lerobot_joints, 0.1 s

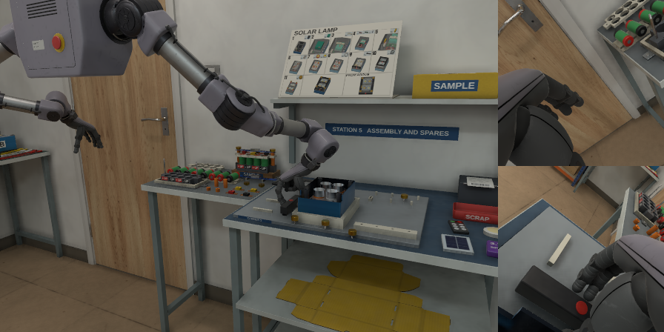R joints 12 41 56 75 -92 -116, 345 -522 41, -1 0 -100, -1 100 0, 41, tips 15 18 124, 23 75 126, 5 75 126, -11 40 66, -27 38 59. L joints -53 51 136 0 -46 51, 275 360 178, 0 0 -100, -100 0 0, 96, tips 15 12 123, 26 -105 124, 5 -106 125, -16 -106 122, -40 -102 103. Torso joints 569. Base. Camera -752 -979 451, 85 47 -23, 48 -88 -3
{"right_j1.pos": 12.4, "right_j2.pos": 41.1, "right_j3.pos": 55.8, "right_j4.pos": 74.7, "right_j5.pos": -92.3, "right_j6.pos": -116.1, "right_grip.pos": 43, "right_thumb_x.pos": 15.4, "right_thumb_y.pos": 18.5, "right_thumb_z.pos": 124.5, "right_index_x.pos": 23.0, "right_index_y.pos": 74.9, "right_index_z.pos": 125.7, "right_middle_x.pos": 5.0, "right_middle_y.pos": 74.6, "right_middle_z.pos": 125.7, "right_ring_x.pos": -11.3, "right_ring_y.pos": 39.9, "right_ring_z.pos": 66.0, "right_little_x.pos": -27.1, "right_little_y.pos": 37.9, "right_little_z.pos": 59.3, "left_j1.pos": -52.6, "left_j2.pos": 51.4, "left_j3.pos": 135.7, "left_j4.pos": 0.4, "left_j5.pos": -46.0, "left_j6.pos": 51.1, "left_grip.pos": 100, "left_thumb_x.pos": 15.0, "left_thumb_y.pos": 12.0, "left_thumb_z.pos": 123.1, "left_index_x.pos": 25.9, "left_index_y.pos": -105.4, "left_index_z.pos": 124.4, "left_middle_x.pos": 5.0, "left_middle_y.pos": -106.2, "left_middle_z.pos": 125.3, "left_ring_x.pos": -16.1, "left_ring_y.pos": -106.4, "left_ring_z.pos": 121.7, "left_little_x.pos": -39.7, "left_little_y.pos": -102.0, "left_little_z.pos": 103.2, "t1.pos": 568.8, "forward.pos": 0.0, "left.pos": 0.0, "turn_left.pos": 0.0}

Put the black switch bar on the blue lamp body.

{"right_j1.pos": 12.3, "right_j2.pos": 41.2, "right_j3.pos": 56.0, "right_j4.pos": 74.7, "right_j5.pos": -92.3, "right_j6.pos": -116.0, "right_grip.pos": 38, "right_thumb_x.pos": 15.4, "right_thumb_y.pos": 22.5, "right_thumb_z.pos": 124.5, "right_index_x.pos": 23.0, "right_index_y.pos": 69.9, "right_index_z.pos": 125.7, "right_middle_x.pos": 5.0, "right_middle_y.pos": 70.6, "right_middle_z.pos": 125.7, "right_ring_x.pos": -11.5, "right_ring_y.pos": 39.9, "right_ring_z.pos": 65.3, "right_little_x.pos": -27.4, "right_little_y.pos": 37.8, "right_little_z.pos": 59.4, "left_j1.pos": -52.6, "left_j2.pos": 51.5, "left_j3.pos": 135.7, "left_j4.pos": 0.4, "left_j5.pos": -46.0, "left_j6.pos": 51.2, "left_grip.pos": 100, "left_thumb_x.pos": 15.0, "left_thumb_y.pos": 11.9, "left_thumb_z.pos": 123.1, "left_index_x.pos": 25.9, "left_index_y.pos": -105.4, "left_index_z.pos": 124.4, "left_middle_x.pos": 5.0, "left_middle_y.pos": -106.2, "left_middle_z.pos": 125.3, "left_ring_x.pos": -16.1, "left_ring_y.pos": -106.3, "left_ring_z.pos": 121.7, "left_little_x.pos": -39.7, "left_little_y.pos": -102.0, "left_little_z.pos": 103.2, "t1.pos": 568.8, "forward.pos": 0.0, "left.pos": -0.1, "turn_left.pos": 0.0}
